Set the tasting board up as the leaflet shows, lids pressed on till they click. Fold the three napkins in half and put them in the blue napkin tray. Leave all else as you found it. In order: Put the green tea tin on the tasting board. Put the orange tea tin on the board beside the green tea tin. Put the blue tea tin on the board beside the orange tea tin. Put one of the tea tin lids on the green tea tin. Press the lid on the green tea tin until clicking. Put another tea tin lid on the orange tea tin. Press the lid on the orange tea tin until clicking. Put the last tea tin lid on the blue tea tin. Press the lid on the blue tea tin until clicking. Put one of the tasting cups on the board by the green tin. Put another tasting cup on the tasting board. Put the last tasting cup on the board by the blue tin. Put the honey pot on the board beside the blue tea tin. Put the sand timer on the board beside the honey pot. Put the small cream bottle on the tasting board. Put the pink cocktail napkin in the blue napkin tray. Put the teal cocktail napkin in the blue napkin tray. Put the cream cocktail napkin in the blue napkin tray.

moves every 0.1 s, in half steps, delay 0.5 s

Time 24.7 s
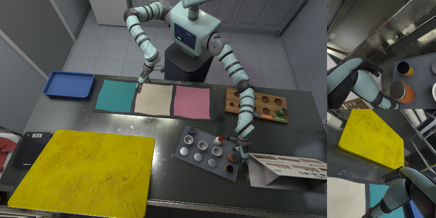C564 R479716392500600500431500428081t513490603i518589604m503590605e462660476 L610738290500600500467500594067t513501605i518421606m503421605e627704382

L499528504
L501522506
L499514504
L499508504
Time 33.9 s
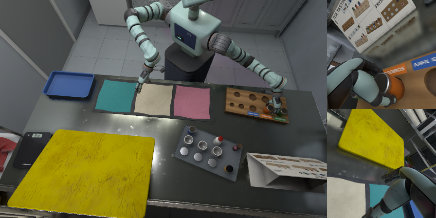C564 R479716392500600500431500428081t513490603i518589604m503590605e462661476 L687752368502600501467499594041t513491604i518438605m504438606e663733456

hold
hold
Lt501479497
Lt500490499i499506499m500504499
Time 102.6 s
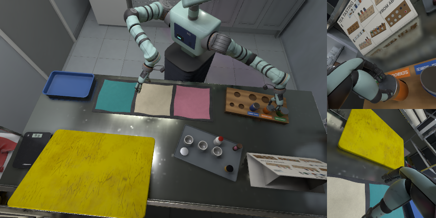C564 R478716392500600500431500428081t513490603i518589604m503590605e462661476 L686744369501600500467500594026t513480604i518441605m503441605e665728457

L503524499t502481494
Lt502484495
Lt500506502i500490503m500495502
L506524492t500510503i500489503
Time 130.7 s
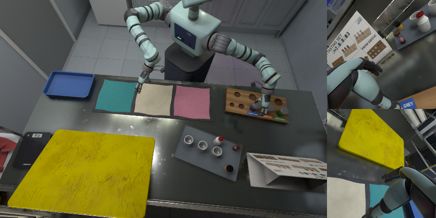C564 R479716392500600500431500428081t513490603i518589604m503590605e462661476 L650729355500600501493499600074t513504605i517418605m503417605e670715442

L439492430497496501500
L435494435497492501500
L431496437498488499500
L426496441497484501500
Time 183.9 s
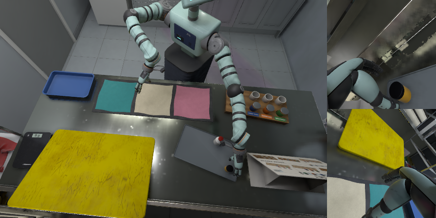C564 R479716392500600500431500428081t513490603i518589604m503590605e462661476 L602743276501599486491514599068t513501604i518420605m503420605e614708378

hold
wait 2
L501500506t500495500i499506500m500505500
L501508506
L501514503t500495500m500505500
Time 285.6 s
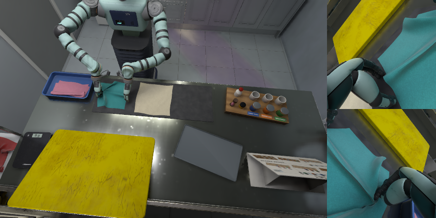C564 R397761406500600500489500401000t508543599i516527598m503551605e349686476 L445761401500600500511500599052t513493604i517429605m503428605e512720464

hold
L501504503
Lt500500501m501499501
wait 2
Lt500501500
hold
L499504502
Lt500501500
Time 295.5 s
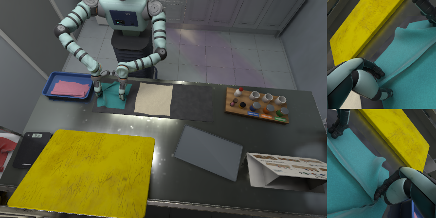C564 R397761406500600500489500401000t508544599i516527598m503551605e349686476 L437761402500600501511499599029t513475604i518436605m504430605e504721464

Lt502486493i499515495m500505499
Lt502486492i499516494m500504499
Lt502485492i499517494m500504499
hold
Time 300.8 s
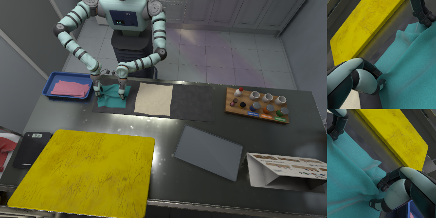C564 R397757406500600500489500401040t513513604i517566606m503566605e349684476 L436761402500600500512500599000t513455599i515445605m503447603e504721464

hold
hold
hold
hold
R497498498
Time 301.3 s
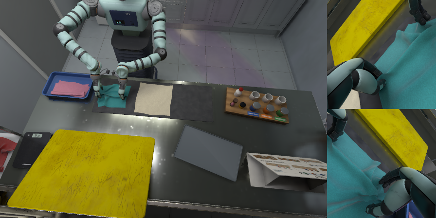C564 R397757406500600500489500401052t513507604i517571606m503572605e348684476 L436761402500600500512500599000t513455599i515445605m503447603e504721464

R493500496501500503500
R489502495
R489504495
R492506497
R497508498
R500508500
R502506501
hold
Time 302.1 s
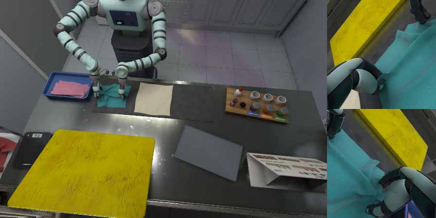C564 R395758405499600500489500401052t513507604i517571606m503572605e348685476 L436761402500600500512500599000t513455599i515445605m503447603e504721464

R502500501
hold
hold
hold
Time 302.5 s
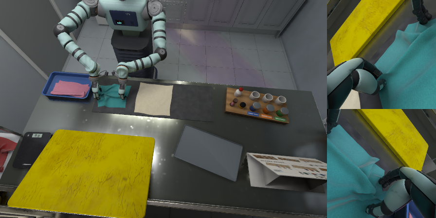C564 R394760405499600500489500401052t513507604i517571606m503572605e348686476 L436761402500600500512500599000t513455599i515445605m503447603e504721464

R502500501
R502502501
R502504501
R502504501
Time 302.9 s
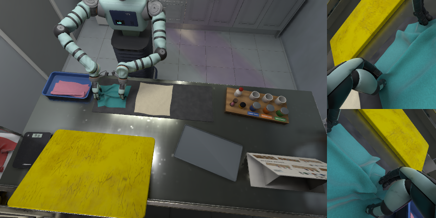C564 R394760405499600500489500401052t513507604i517571606m503572605e348686476 L436761402500600500512500599000t513455599i515445605m503447603e504721464

Ri501501500 Li502521492
hold
R502504501 Lm500505498
hold
Lt502482489
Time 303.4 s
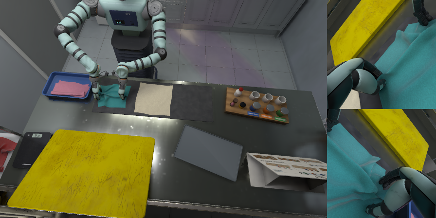C564 R394761405499600500489499401052t513507604i517571605m503572605e348686476 L437761402500600500512500599000t513455599i515445605m503447603e504721464

hold
Rt500501500
Ri501502499
hold
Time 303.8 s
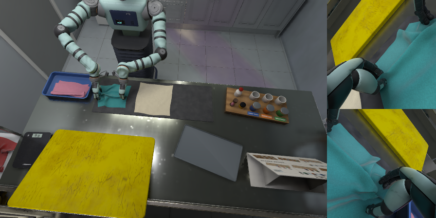C564 R394761405499600499489499401052t513507604i517571605m503572605e348687476 L437761402500600500511500599000t515455600i518445605m503448603e504721464

Ri501502500
Ri500500501
hold
Ri499499500
Ri499499500m501501501
hold
Ri500498500 L499500502
Ri500498500 L499496502
Rt501501501m502501501 L502492501
L506492502
Rt501502500 L512494501500498500500
L514496500
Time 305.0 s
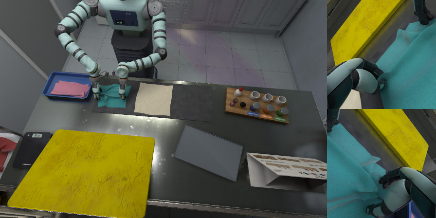C564 R394761405499600499489499401053t512507604i518572605m503571605e348687476 L437761402500600500511500599000t515455600i518445605m503448603e504721464

L514496500
R502502504i500501500 L516496498m501505498
Rm500502500 L517498499
R502504501m500502500 L517498499
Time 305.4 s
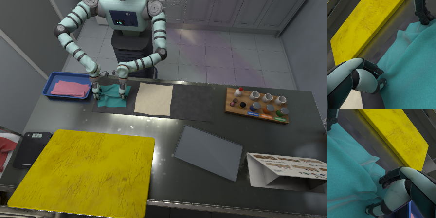C564 R394761404499600500489500401052t513507605i518571605m504571605e348686476 L438760402500600500511500599000t515455599i519445605m503448603e506720464

L514498500
Rt499500500 L513498502
L512498501
L510498499
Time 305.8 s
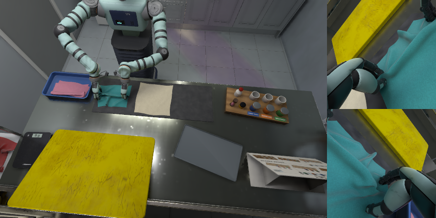C564 R394761405499600500489499401051t513507605i518571605m504571605e348686476 L442760402500600500510500599000t515455599i519445605m504448603e508721464

L508498498
hold
L503498502
Rm500503501
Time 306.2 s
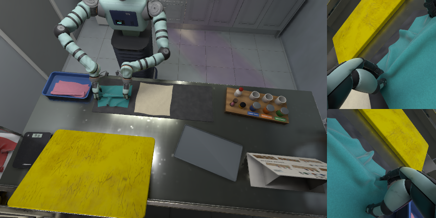C564 R394761405499600500489500401052t513507604i518571605m504571605e348686476 L444760402500600500510500599000t515455599i519445605m504448603e511721464

hold
hold
hold
hold
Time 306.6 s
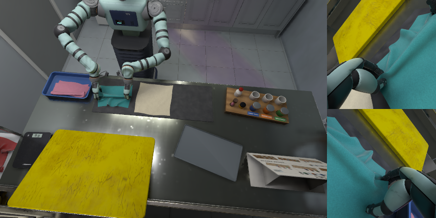C564 R394761405499600500489500401052t513507604i518571605m504571605e348686476 L446760401500600500510500599000t515454599i519445605m504448603e512721465

L500498500
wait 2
Ri501501500 L499498502
R501504503501502498500
R499504502501506498500
R498504503502510501500
R496504502502514501500t501500500
R493506503501518498500m499503501
R491506503501520498500i499501500
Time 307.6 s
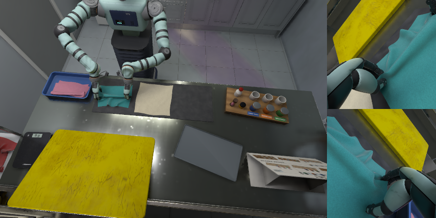C564 R394761405499600500488500401052t512507604i518572605m503571605e348686476 L445760401500600500510500599000t515454599i519445605m504448603e511721465

R489506505502520501500
R489506505502520501500i499500500m498502501
R489506505502520501500t502500500
R489506505502520501500m497501501
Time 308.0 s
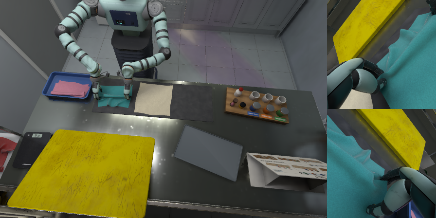C564 R394761405500600499479499402052t512507604i519572605m505572605e350686476 L446760401500600500510500599000t515454599i519445605m504448603e511721465

R489506505503518499500i500499500
R492506504501516498500m498500500
R492506504500514500500
R494506506502512501500m498499500
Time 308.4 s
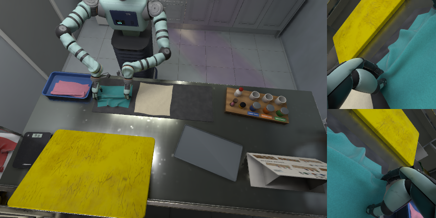C564 R393761405499600499466499406053t512507604i518573605m505573605e352686475 L446760401500600500510500599000t515454599i519445605m504448603e511721465

hold
Rm501498500
Ri499499500
Rt500501501
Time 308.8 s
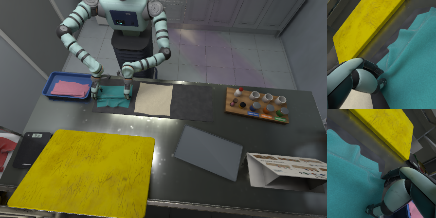C564 R392761405500600499455499410054t513506604i518572605m503574605e353686474 L446760401500600500510500599000t515454599i519445605m504448603e511721465

R495504504
R493500503501502498500m501499500
R494496501i499499500
R492486497500500500500
R492476494500496500500i501500500
R496478495500494500500t499500499i501500500 L501496503
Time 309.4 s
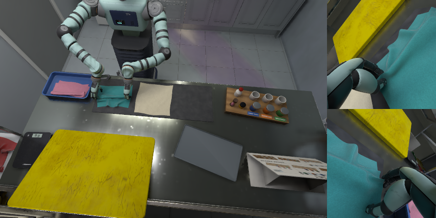C564 R392761405500600500453500412052t514507605i518572605m503572605e353685474 L445760401500600500510500599000t515454599i519445605m504448603e511721465

R500488500
hold
hold
hold
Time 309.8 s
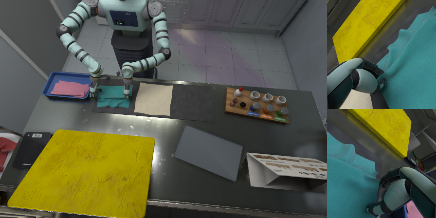C564 R390759404500600501454501411051t513507605i517571605m504571605e352684474 L445760401500600501510499599000t515454599i519445605m504448603e511721465

hold
hold
R498498503
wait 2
R506484494499490502500t500502500i500499500m500499500
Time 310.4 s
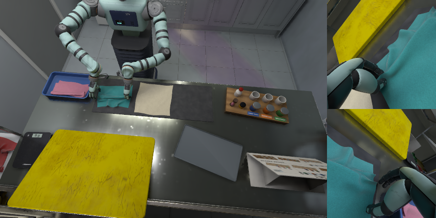C564 R390757404500600501455501411051t513507604i518571605m504571605e352684475 L445760401500600500510500599000t515454599i519445605m504448603e511721465

R512472486497478501500t500506500i500495500m500495500
R514476483497474501500
R516486487500474500500t500505500i500495500m500495500
R518496491500472500500t500504500i500495500m500495500
R519502493500472500500t500504500m500496500
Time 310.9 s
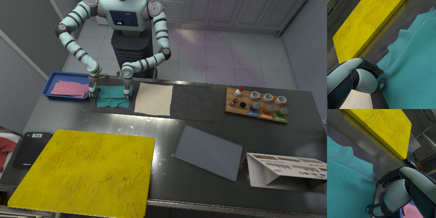C564 R390756403500600501458500409051t513508604i518571605m504571605e352683475 L445760401500600500510499599000t515454599i519445605m504448603e511721465

R516508498500478500500t500507499i500495499m500497499
R512514503498486499500t500501500i500499500m500499500
R506516506498492499500t500507499i500495499m500496499
R501516506t500498500i500501500m500499500
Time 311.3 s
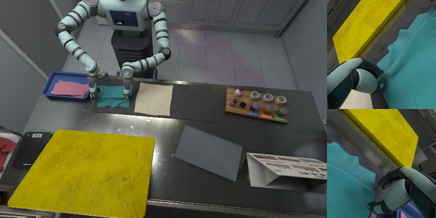C564 R394754400500600500477500403039t513514604i518565605m504565606e352683475 L445760401500600500510500599000t515454599i519445605m504448603e511721465

R499514504
R501510503t500497501m500502501
Ri500501501
Rm500501500
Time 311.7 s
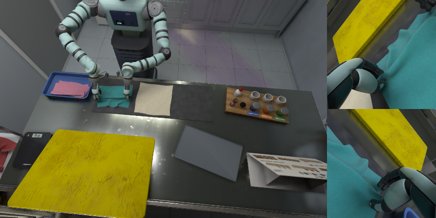C564 R397757400500600500489500401030t513518604i518561605m504562605e351686475 L445760401500600500510500599000t515454599i519445605m504448603e511721465

hold
hold
Rt500506500i500494500m500495500
hold
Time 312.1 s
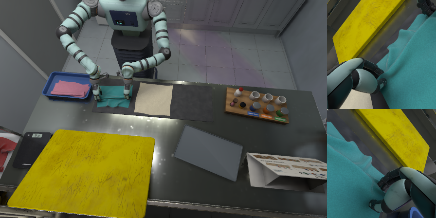C564 R397760400500600499489499401033t513517605i518562605m504562606e352687475 L445760401500600500510499599000t515454599i519445605m504448603e511721465

Rt500505500i500493500m500495500
Rt500505500i500494500m500495500
Rt500504500i500494500m500495500
Rt500504500i500493500m500495500
Rt500505500i500493500m500495500
Rt500505500i500493500m500495500
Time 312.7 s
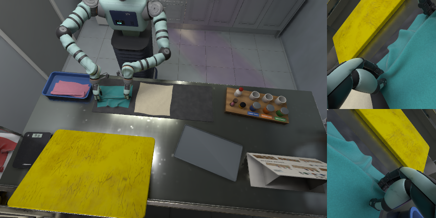C564 R397760400500600499489499401024t513521605i518557606m504558605e352687475 L445760401500600500510500599000t515454599i519445605m504448603e511721465

Rt500505500i500493499m500495500
Rt500505500i500492498m500495500
Rt500505500m500495500
Rt500506500i500496499m500494500
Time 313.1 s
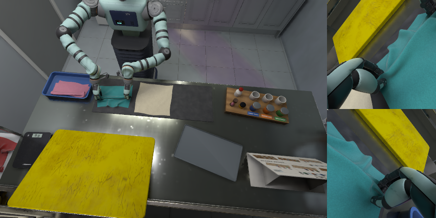C564 R397760400500600499489499401012t513526605i518550606m504552605e352687475 L445760401500600500510500599000t515454599i519445605m504448603e511721465

Rt500508499m500494499
Rt500505499m500493499
Rt500510497i499495498m500496498
Rt501517495i498491497m500494497
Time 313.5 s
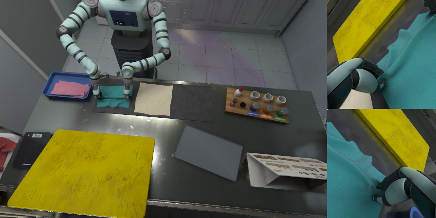C564 R397760400500600499489499401001t513531605i518542605m504546606e352687475 L445760401500600500510500599000t515454599i519445605m504448603e511721465

Rt502524492i497487495m501492496
Rt502524491i497486494m501491495
hold
hold
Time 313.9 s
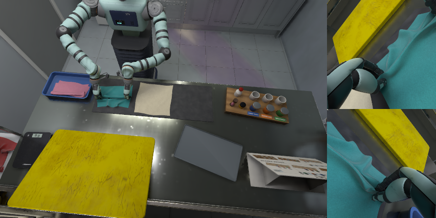C564 R397759400500600499489499401000t513531606i519542606m503543607e352687475 L445760401500600500510500599000t515454599i519445605m504448603e511721465

hold
Lt502485492i498520493m500504499
Lt500499499i498512496m500501500
Lt498516504i499503500m500498502
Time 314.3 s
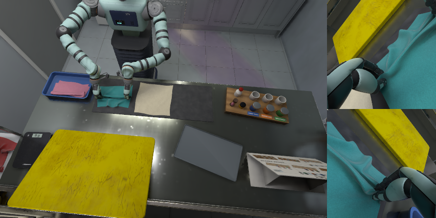C564 R397759400500600499489499401000t513533606i520540605m504542606e352687475 L445760401500600500510500599000t515454599i519445605m504448603e511721465

Lt498521505i499500500m500497502
Lt499522504
Lt500511501
Lt500504500
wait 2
Lt500499500
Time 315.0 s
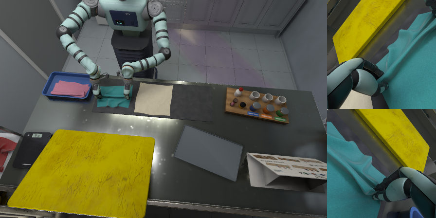C564 R397760400500600499489499401000t513533606i520540605m504542606e352687475 L445760401500600500510500599011t513470604i518447605m504446605e511721465

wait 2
L502492501
L500486500
L498478499
L498472499500502500500
L499472494
L499472490
